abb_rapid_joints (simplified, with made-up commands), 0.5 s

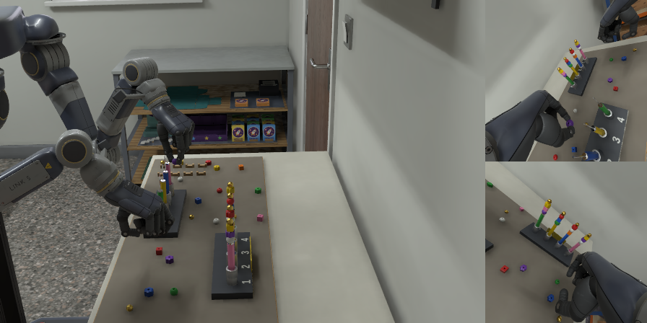R joints -91 -53 99 120 47 -79 19, 423 -318 890, 0 0 -100, 100 1 0, 14, tips 17 26 106, 17 68 108, 7 44 74, -10 40 66, -21 39 59. L joints -30 35 4 109 5 -107 -9, 449 -11 936, 0 0 -100, -80 60 0, 3, tips 15 -34 124, 16 -59 126, 6 -44 65, -10 -42 57, -22 -41 52. Torso joints 529. Base. Camera 631 -1271 1462, -1 92 -39, 100 0 -3
T_ROB_R: MoveAbsJ [-90.8,-52.9,98.9,120.2,47.2,-79.3,19.4], v10, fine, tool0;
T_ROB_R: g_MoveTo 14.4;
T_ROB_R: Set_thumb [17.5,26.4,106.4];
T_ROB_R: Set_index [17.2,68.0,108.0];
T_ROB_R: Set_middle [6.5,43.6,73.8];
T_ROB_R: Set_ring [-9.9,40.1,65.8];
T_ROB_R: Set_little [-21.4,38.8,59.2];
T_ROB_L: MoveAbsJ [-29.5,34.9,4.4,108.5,5.0,-106.9,-9.0], v10, fine, tool0;
T_ROB_L: g_MoveTo 3.2;
T_ROB_L: Set_thumb [15.3,-33.5,124.4];
T_ROB_L: Set_index [15.6,-59.3,125.7];
T_ROB_L: Set_middle [6.4,-44.1,65.2];
T_ROB_L: Set_ring [-10.3,-41.8,57.3];
T_ROB_L: Set_little [-21.6,-40.8,52.4];
Set_torso [529.2];
Set_base [0.0,0.0,0.0];

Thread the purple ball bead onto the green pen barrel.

T_ROB_R: MoveAbsJ [-90.9,-52.9,98.9,120.2,47.1,-79.4,19.5], v10, fine, tool0;
T_ROB_R: Set_thumb [17.5,26.5,106.4];
T_ROB_R: Set_middle [6.5,43.7,73.4];
T_ROB_R: Set_ring [-9.9,40.0,65.8];
T_ROB_R: Set_little [-21.1,38.8,59.2];
T_ROB_L: MoveAbsJ [-37.7,40.0,-0.6,105.8,1.2,-108.7,-0.1], v200, fine, tool0;
T_ROB_L: g_MoveTo 0.0;
T_ROB_L: Set_thumb [15.9,-42.2,121.8];
T_ROB_L: Set_index [16.6,-51.4,123.3];
T_ROB_L: Set_middle [6.3,-44.0,65.8];
T_ROB_L: Set_ring [-10.5,-42.0,57.0];
T_ROB_L: Set_little [-21.0,-40.3,52.9];
Set_base [-0.2,0.2,0.0];
